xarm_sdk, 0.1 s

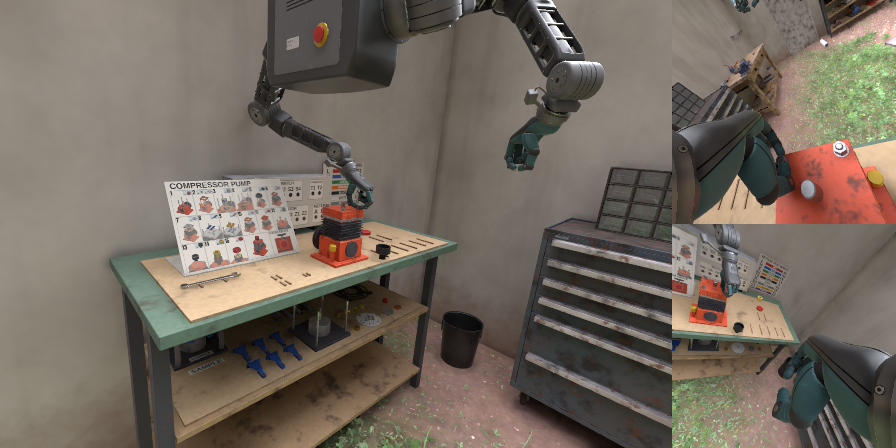R 295 -379 382, 0 1 -100, 65 76 0, 7, tips 17 31 106, 18 62 107, 7 44 74, -10 40 66. L 265 111 198, 0 1 -100, -34 94 1, 4, tips 18 -33 106, 19 -59 107, 7 -45 63, -10 -42 56. Base. Camera -588 -673 425, 67 70 -24, 73 -68 6
right.set_servo_cartesian([295.3, -378.6, 381.8, 179.8, -0.3, 139.6])
right.set_gripper_position(59)
right.move_thumb(17.3, 31.3, 105.9)
right.move_index(18.2, 62.2, 107.3)
right.move_middle(6.6, 43.7, 73.9)
right.move_ring(-9.8, 40.4, 65.7)
left.set_servo_cartesian([265.1, 110.8, 197.7, 179.4, 0.1, -160.1])
left.set_gripper_position(33)
left.move_thumb(17.8, -33.4, 106.5)
left.move_index(18.6, -59.3, 107.1)
left.move_middle(6.5, -44.9, 62.9)
left.move_ring(-9.8, -42.2, 56.4)
base.move(0.0, 0.0, 0.0)

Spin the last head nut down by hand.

right.set_servo_cartesian([295.1, -379.0, 381.9, 179.8, -0.3, 139.6])
right.set_gripper_position(54)
right.move_thumb(17.4, 31.4, 105.9)
right.move_index(18.2, 61.7, 107.2)
right.move_middle(6.6, 43.7, 73.3)
right.move_ring(-9.9, 40.4, 65.8)
left.set_servo_cartesian([265.1, 109.2, 197.6, 179.4, -0.5, -181.2])
left.set_gripper_position(0)
left.move_thumb(18.6, -39.6, 103.7)
left.move_index(19.4, -55.2, 104.5)
left.move_middle(6.5, -44.5, 62.9)
left.move_ring(-9.8, -41.4, 56.9)
base.move(-0.2, 0.0, 0.0)
